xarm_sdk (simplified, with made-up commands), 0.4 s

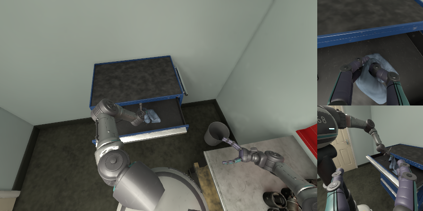R 320 -96 348, -34 94 -7, 94 34 -1, 83, tips 0 -50 96, 8 49 97, -8 49 97. L 373 396 137, 68 33 -66, 44 -90 0, 0, tips 0 -1 91, 8 -6 96, -8 -4 96. Camera 38 40 925, 45 31 -84, 57 -82 0
right.set_servo_cartesian([320.2, -95.8, 348.3, -169.5, -85.9, 99.5])
right.set_gripper_position(850)
right.move_thumb(0.0, -49.8, 96.1)
right.move_index(7.6, 49.0, 96.9)
right.move_middle(-7.6, 49.0, 96.9)
left.set_servo_cartesian([373.5, 395.6, 136.9, 179.6, -49.1, 26.5])
left.set_gripper_position(0)
left.move_thumb(0.0, -1.1, 91.2)
left.move_index(7.6, -6.0, 96.5)
left.move_middle(-7.6, -4.4, 95.9)

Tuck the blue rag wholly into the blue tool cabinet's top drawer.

right.set_servo_cartesian([320.3, -95.8, 348.2, -169.5, -85.9, 99.5])
left.set_servo_cartesian([330.9, 437.1, 76.2, 179.5, -47.2, 37.8])
left.move_thumb(0.0, -6.3, 88.5)
left.move_index(7.6, 4.3, 90.9)
left.move_middle(-7.6, 5.2, 91.4)
